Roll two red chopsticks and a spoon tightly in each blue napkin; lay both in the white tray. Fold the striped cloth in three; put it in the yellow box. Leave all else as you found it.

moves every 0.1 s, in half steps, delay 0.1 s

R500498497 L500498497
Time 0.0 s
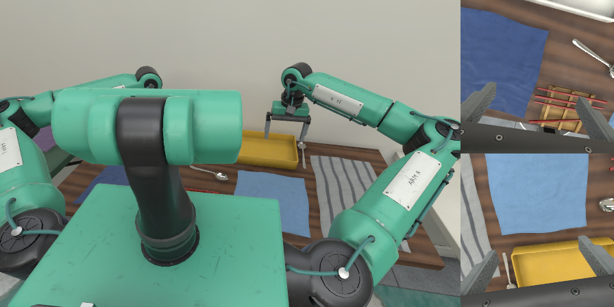C538 R553615422500600500400499508110e621573360 L441625430500600500600500493110e361584384

B499503500
B497510500
B495521500
B492531500
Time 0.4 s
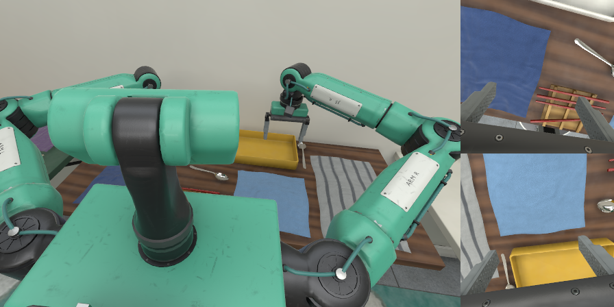C538 R551615422499600500400499508110e619573359 L439625429499600500600501493110e359584384

B489540500
B487548500
B486554500
B485558500
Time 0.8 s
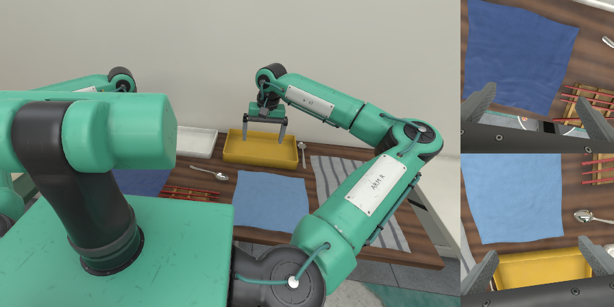C538 R530615418499600500400499508110e602573356 L419625425500600500600500493110e342584381

B484561500
B484564500
B484564500
B484561500
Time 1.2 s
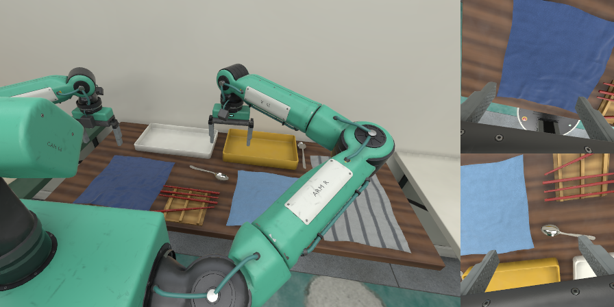C538 R502615413500600500400499508110e574573351 L391625420500600500600500493110e314584376

B485558500
B486552501
B488545501
B490537500
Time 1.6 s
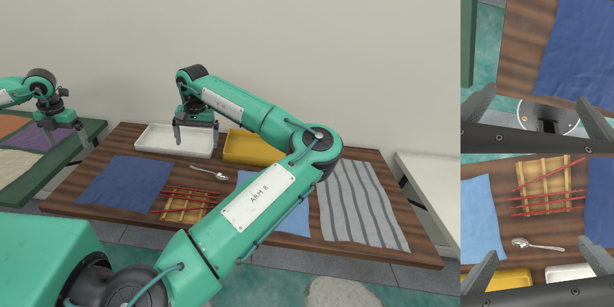C538 R476615409500600500400500508110e548573347 L365625416500600500600500493110e288584371

R504500499 L504498499 B493528500
B495519500
B498509500
hold
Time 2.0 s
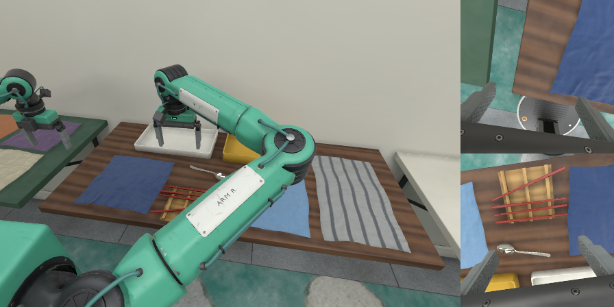C538 R465615407500600500400500508110e534573344 L353625414500600500600500493110e275584369

hold
hold
hold
hold
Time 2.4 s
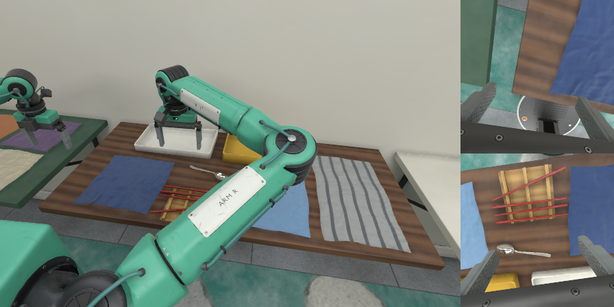C538 R466615407499600500400499508110e534573344 L354625414500600500600500493110e274584369

hold
hold
hold
R500506497e497508503 L500506497e503510503
R500520497e497524503 L500522497e503524503
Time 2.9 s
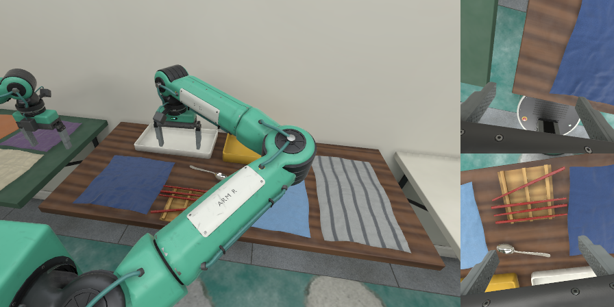C538 R466615407500600500400500508110e534573344 L354625414500600500600500493110e274584369

R499536499e499540504 L499536499e503538503
R500546500e499544504 L500544500e501544501
R500548497e500546503 L500548497e501546501
R500542497e500544503 L500544497e501544501
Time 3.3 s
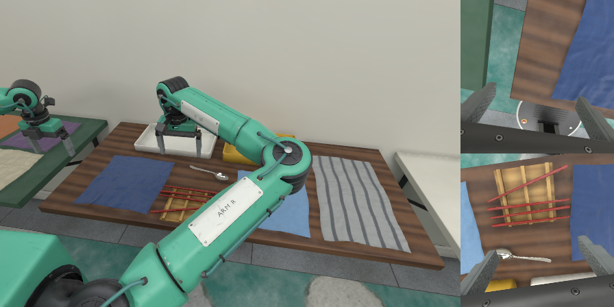C538 R466624407500600500400500508110e534580344 L354635414500600500600500493110e274591369

R500530497e497536503 L500530497e503538503
R500514497e494524503 L500514497e504526501
hold
hold
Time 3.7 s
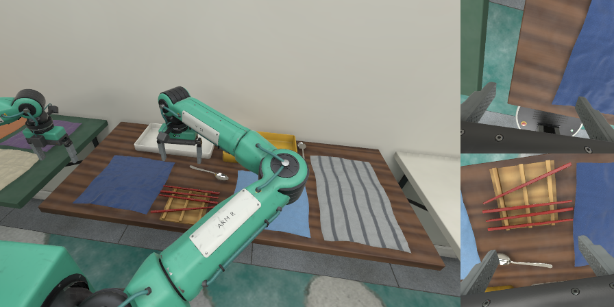C538 R466630407500600500400500508110e534587344 L354641414500600500600500493110e274599369

hold
hold
R499506499500514500460
R499510499500530500460
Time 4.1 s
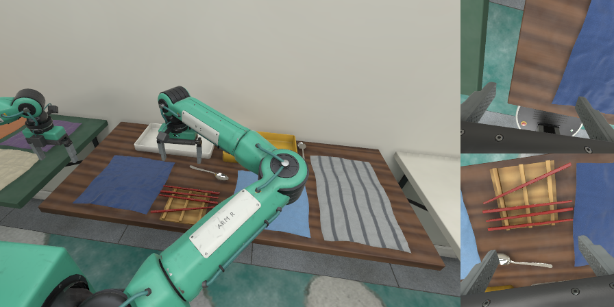C538 R466630407500600500400500509110e534588344 L354640414500600500600500493110e274599369

R499512499500534500460
R499512496500534500475
R499512496500536500500
R499512499500536500500
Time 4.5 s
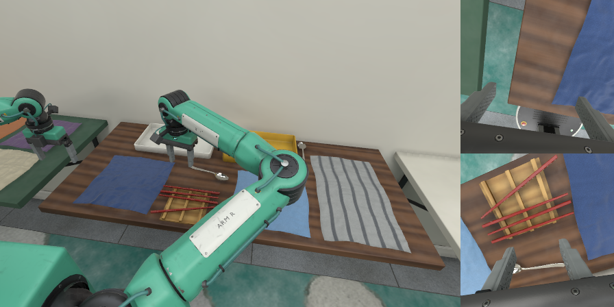C538 R465633407500600500406500535060e534588344 L354640414500600500600500493110e274599369

R499512499500534500500
R499512496501534499500
R499512496501534499500e499496501
R499512499500534500500e499496501
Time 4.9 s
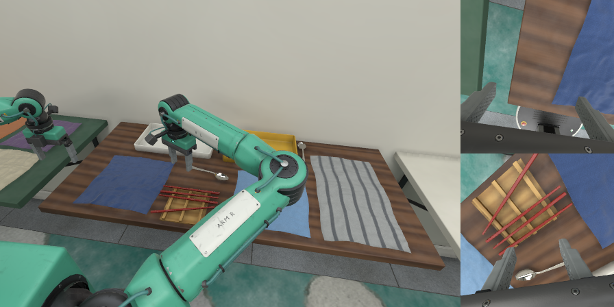C538 R465636406500600500419500559060e534589344 L354640414500600500600500493110e274599369

R499512499500534500500e499500501
R500512497500534500500
R499510496500534500500
R499510496500534500500
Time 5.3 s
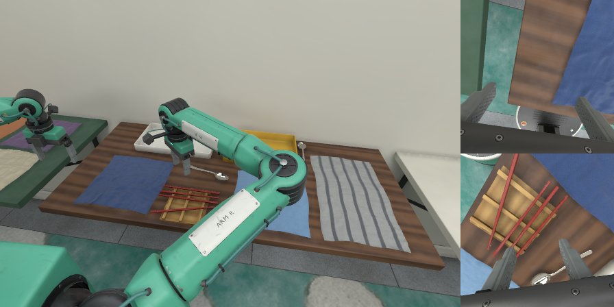C538 R465639407500600500438500578060e534588344 L354640414500600500600500493110e274599369

R499512499500534500500
R499512499500534500500
R499512499500534500500
R500512497503534500500
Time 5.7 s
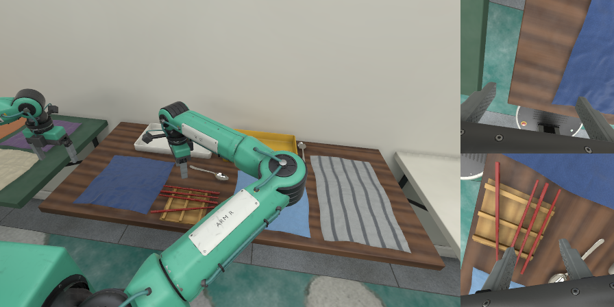C538 R465642406500600500460500592060e534589344 L354640414500600500600500493110e274599369

R499512496503534500500e499498501
R499510496500534500500e497496503
R497510497500534500500e496498504
R499512499500534500500
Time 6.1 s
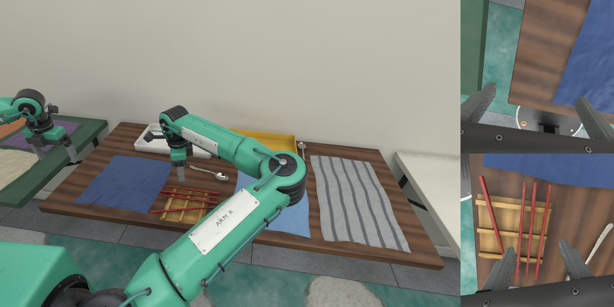C538 R464645406500600500486500599060e534588344 L354640414500600500600500493110e274599369

R499512499500534500500
R500510497500532500500
R500506497500518500500
R500500497500506500500
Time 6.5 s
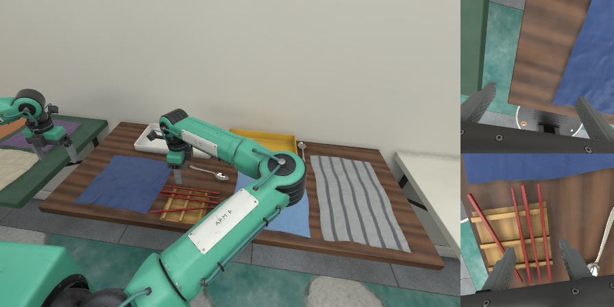C538 R464648406500600500510500599060e534589344 L354640414500600500600500493110e274599369

hold
hold
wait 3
R499496496
hold
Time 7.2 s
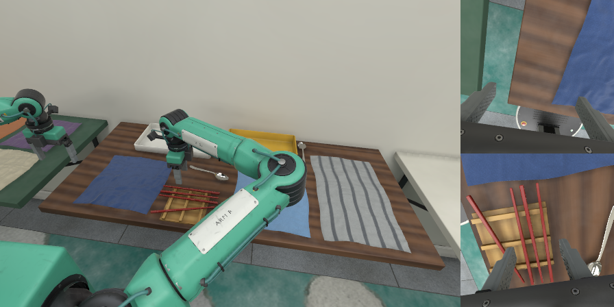C538 R464648406500600500511500599060e534589344 L354640414500600500600500493110e274599369

hold
hold
R499522501500500500478
R496544501
R496552501
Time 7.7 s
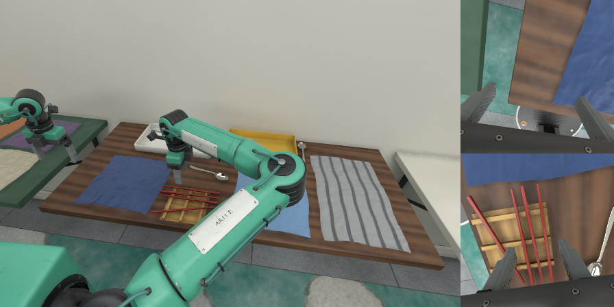C538 R464649406500600500511500599048e534590345 L354640414500600500600500493110e274599369

R496550501e493514513
R496550501e493514513
R497546500 L499498499
R499528499
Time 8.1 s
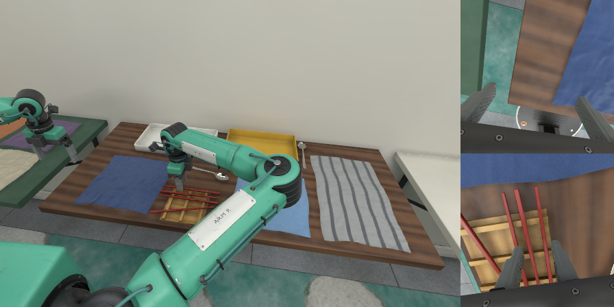C538 R463661407500600500511500599038e533593347 L354640414500600500600500493110e274599369

hold
hold
hold
R499506496
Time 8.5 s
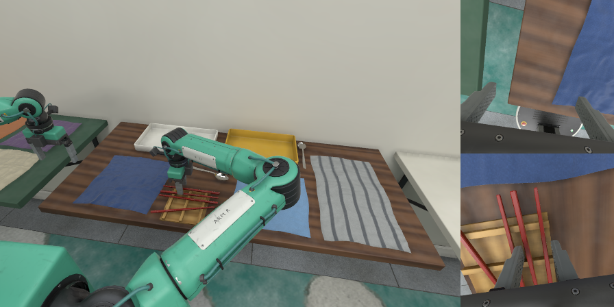C538 R463665407500600500511500599038e533595348 L354640414500600500600500493110e274599369

R500512494
R500516494
R500516497
R499510499
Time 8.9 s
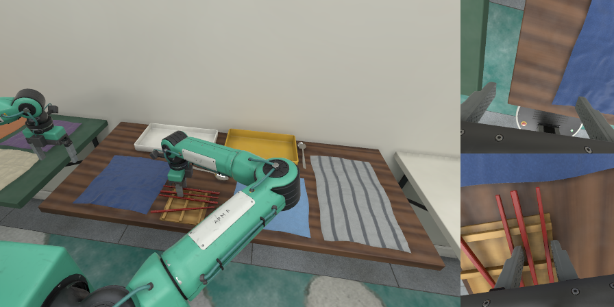C538 R463668406500600500511500599038e534596348 L354640414500600500600500493110e274599369

hold
hold
hold
R501498499500500500497
hold
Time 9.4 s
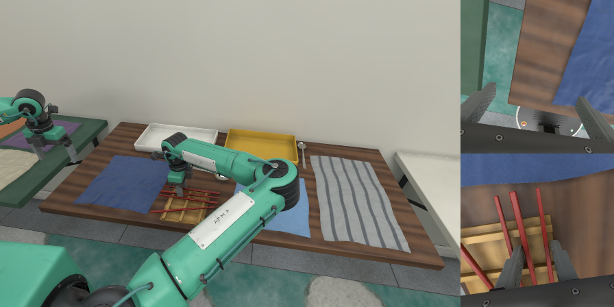C538 R463669406500600500511500599037e533597348 L354640414500600500600500493110e274599369

R500498497500500500497
hold
R499498499500500500497
hold
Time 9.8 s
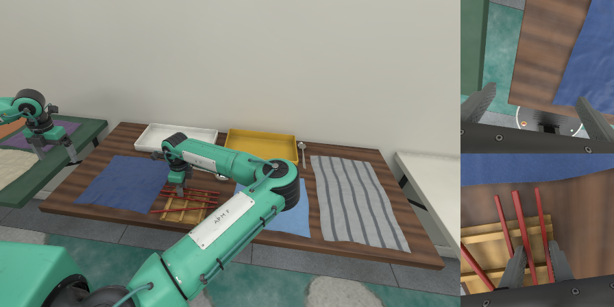C538 R463669406500600500511500599029e533597348 L354640414500600500600500493110e274599369

R499500499500500500497
hold
R501498499500500500496
hold
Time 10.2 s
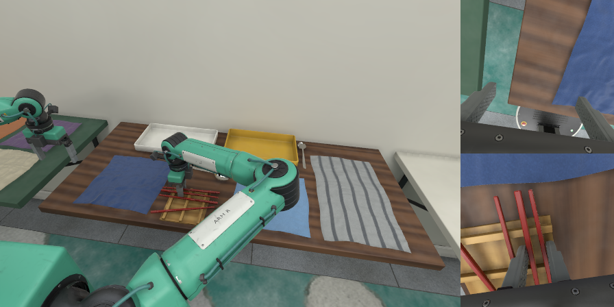C538 R463669406500600500511500599022e533597348 L354640414500600500600500493110e274599369

R500498497501500501497
hold
R500498497501500499496
hold
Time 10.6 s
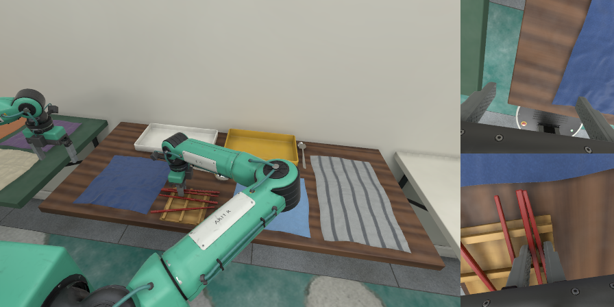C538 R463669406500600500511500599015e534597348 L354640414500600500600500493110e274599369

R500498500500500500497
hold
R499498499500500500497
hold
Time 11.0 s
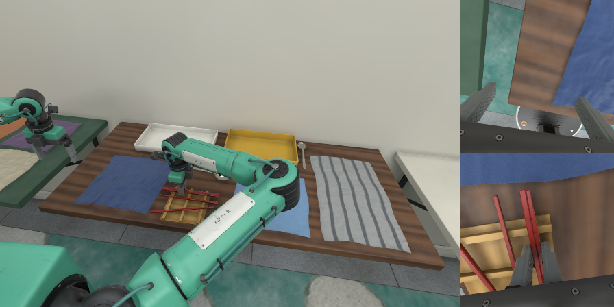C538 R463669406500600500511500599013e534597348 L354640414500600500600500493110e274599369

R500498497500500500497
hold
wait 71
R496482499
R487464499500502500500
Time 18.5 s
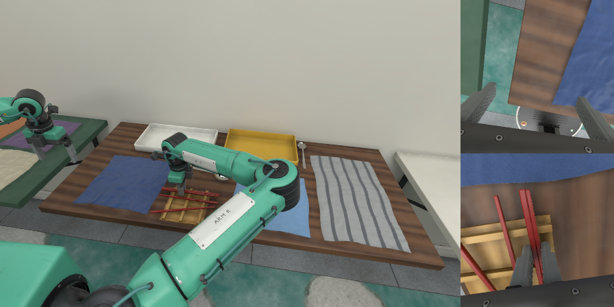C538 R463669406500600500511500599013e534597348 L354640414500600500600500493110e274599369

R475458500
R460460500
R449464500
R441470500e459478532
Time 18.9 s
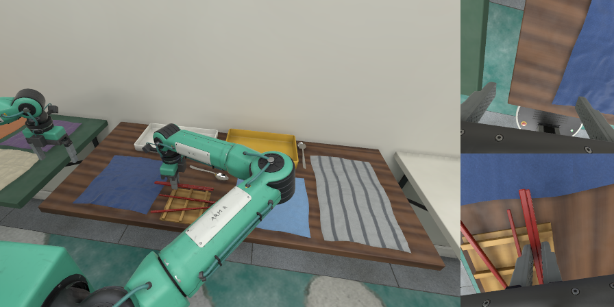C538 R456660407500600500512500599013e531594350 L354640414500600500600500493110e274599369

R432476500
R425480501 L500498497
R422486501500502500500
R422488501
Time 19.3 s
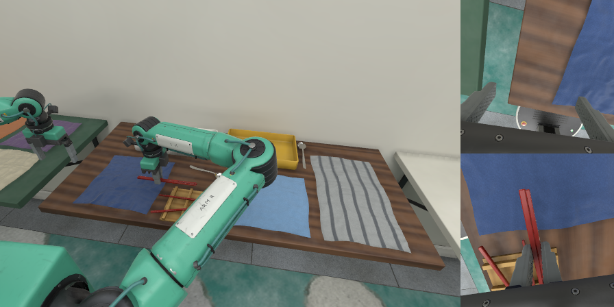C538 R440655407500600500513500599013e521589358 L354640414500600500600500493110e274599369

R421492500e436490538
R421496500e436490535
R422498501
R424502500
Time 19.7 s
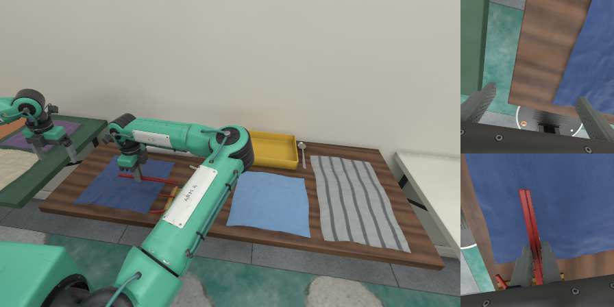C538 R422654408500600500513500599013e507587366 L354640414500600500600500493110e274599369

R428504501
R432506503501502501500
R438508500
R446510500
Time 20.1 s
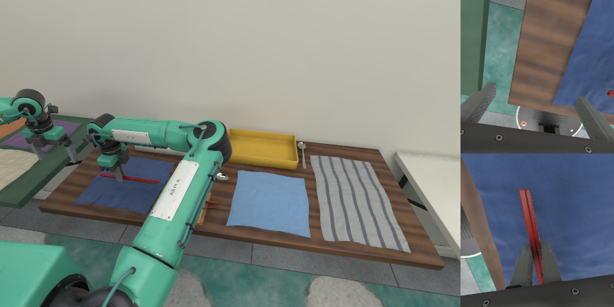C538 R406656408500600500514500599013e493587373 L354640414500600500600500493110e274599369

R455512500
R462514499
R479508499
hold
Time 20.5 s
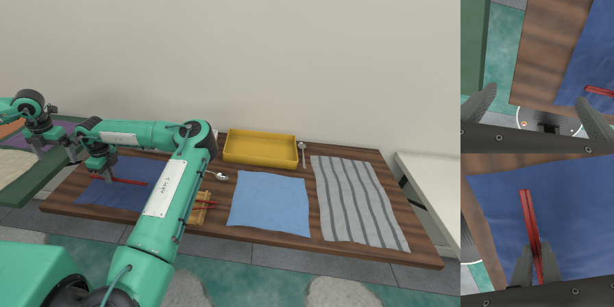C538 R397659409499600500515500599013e484589376 L353641414500600500600500493109e274599368

hold
hold
hold
hold
L500496497
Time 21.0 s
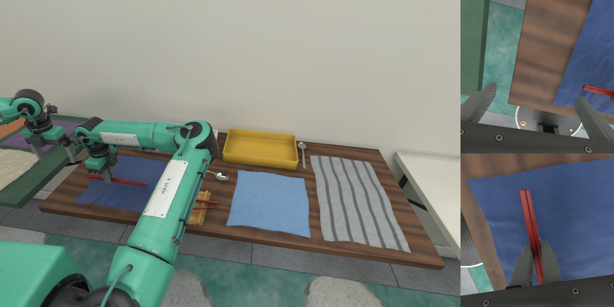C538 R396659409497600500515500599013e484590376 L353641414501600500600499493109e274599368

L479496499
L453498501
L438498503
R501498499500500497500 L442498501
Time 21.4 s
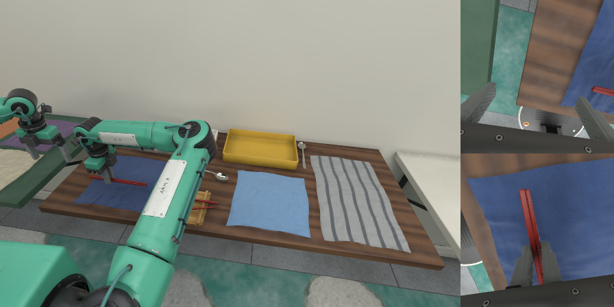C538 R396659409499600500514500599013e483590376 L346641414500600500600500493110e270600366

L466498500
hold
hold
hold
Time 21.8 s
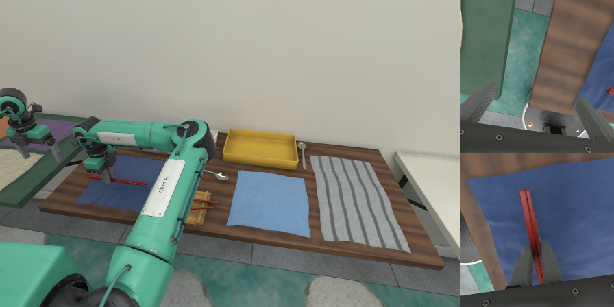C538 R396659409500600500514500599013e482590376 L340640415500600500600500493110e266601361

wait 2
L503496497
hold
L501496496
hold
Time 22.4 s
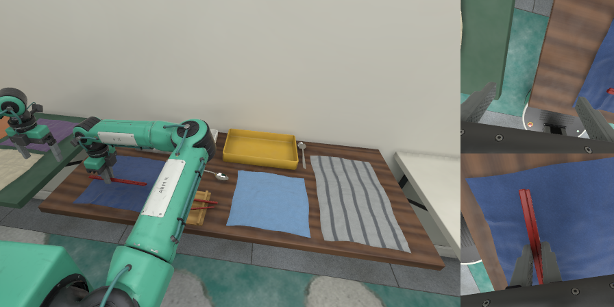C538 R396659409500600500514500599013e482590376 L340640415500600500600500493110e266601362

hold
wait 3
R503518497
R503538497e496514504
R503546497e494520506
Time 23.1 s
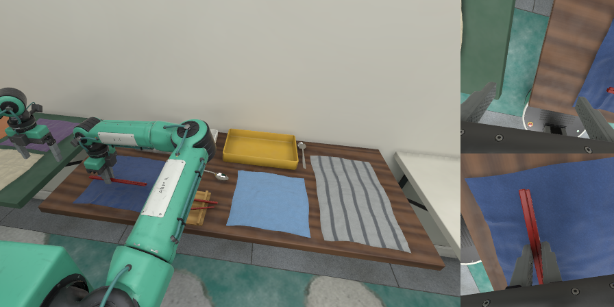C538 R396661409500600500514500599013e482590376 L340640414500600500600500493110e266601361

R503542497
R503526497
hold
hold
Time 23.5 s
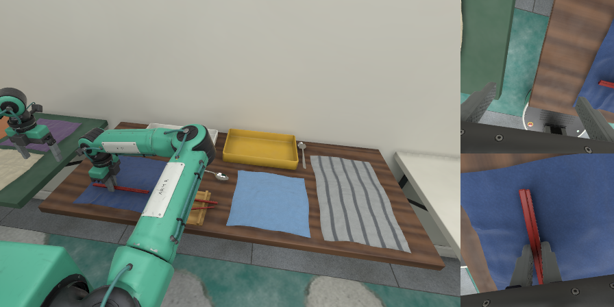C538 R397670409500600500514500599013e482594377 L340640415500600500600500493110e266601361

hold
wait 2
R504498499
hold
hold
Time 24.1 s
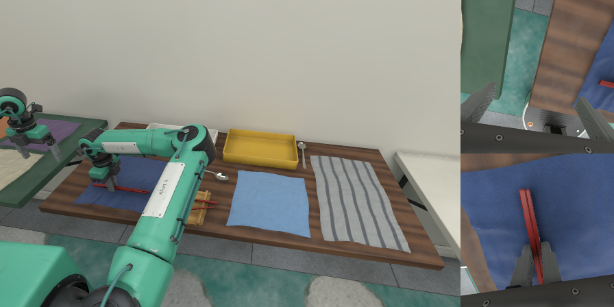C538 R397669409500600500514500599013e482594377 L340640414500600500600500493110e266601361

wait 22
R501502499
R501504499500500500508
hold
R501500499
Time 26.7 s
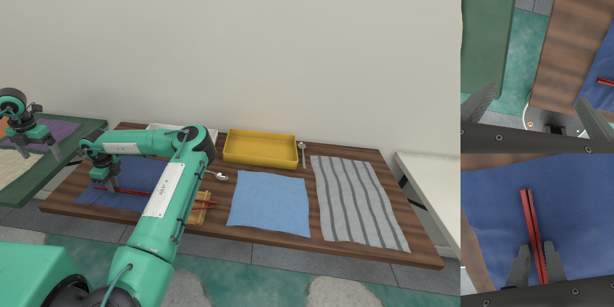C538 R397670409500600500514500599021e482594377 L340640414500600500600500493110e266601361

hold
hold
hold
R500484497
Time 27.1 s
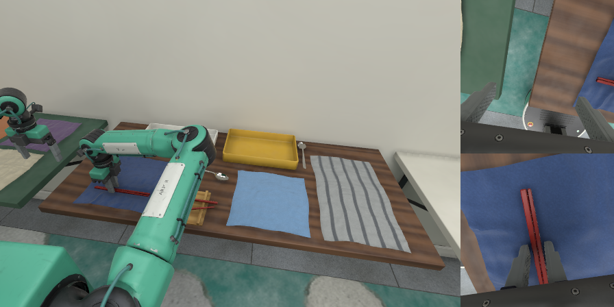C538 R397670409500600500514500599021e482595377 L340640414500600500600500493110e266601361

R503470497500500500516
R508460500500504500500
R517458503500506500500
R531458509500506500500
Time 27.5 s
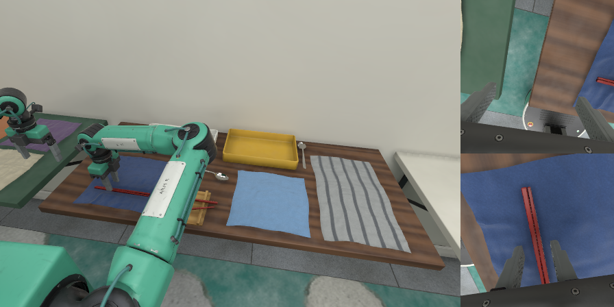C538 R398664409500600500516500599037e483592377 L340640414500600500600500493110e266601361

R545460511500506500500
R555462516500506500500
R565466520500506500500
R572474521500508500500
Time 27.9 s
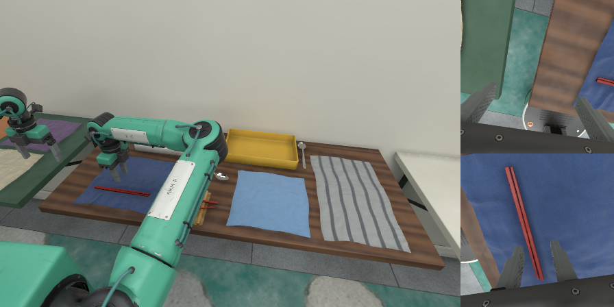C538 R408656412500600500520500598037e490588374 L340640414500600500600500493110e266601361

R579478523500508500500
R583480524500506500500e552496476
R585482526500506500500e548494475
R588486526500506500500
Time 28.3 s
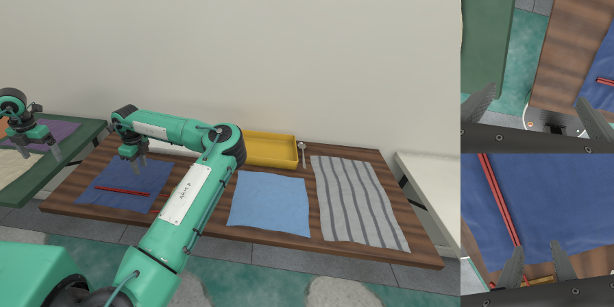C538 R426651418500600500526500597037e502587368 L340640414500600500600500493110e266601361

R590490526500506500500 L501498499
R592494527501506499500
R592498527501508499500
R588500526500508500500
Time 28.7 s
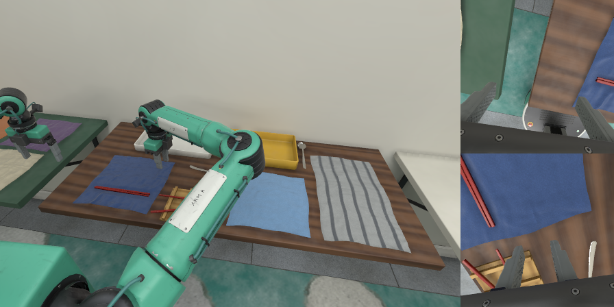C538 R446649424500600500530500595037e513588362 L340640415500600500600500493110e266601361

R588504526500506500500
R585508523500506500500e528512483
R582510523500506500500e523510486
R575514521501506499500e520510486
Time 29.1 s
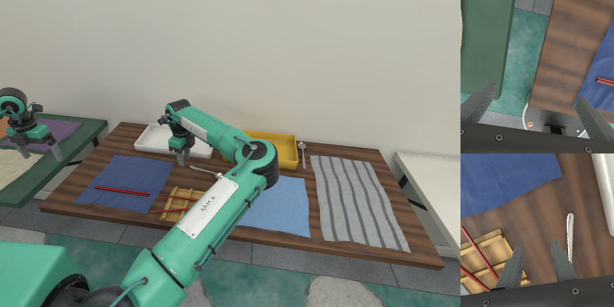C538 R465651430499600500535500594037e522591357 L340640415500600500600500493110e266601361

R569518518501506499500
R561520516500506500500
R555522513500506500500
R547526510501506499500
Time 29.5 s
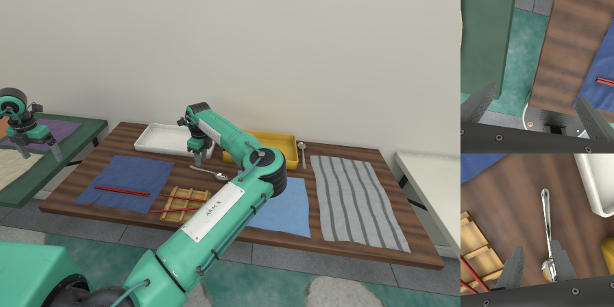C538 R480655435500600500540500592037e526593354 L340640415500600500600500493110e266601361

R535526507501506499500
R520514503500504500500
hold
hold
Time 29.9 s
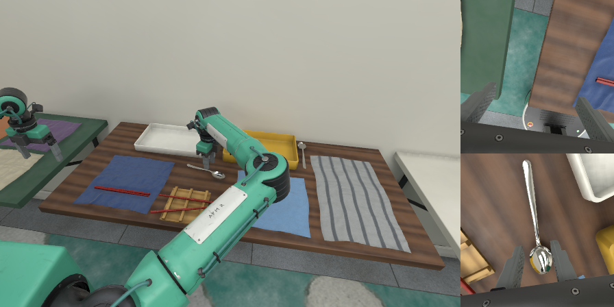C538 R486660436500600500543500590037e528596353 L340640415500600500600500493110e266601361

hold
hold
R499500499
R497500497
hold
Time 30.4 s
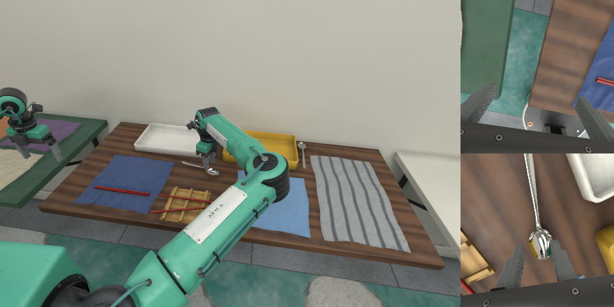C538 R486660436500600500543500590037e528596353 L340640415500600500600500493110e266601361

hold
hold
R486500508500502500497
R472502517500504500500
R465510521500504500497
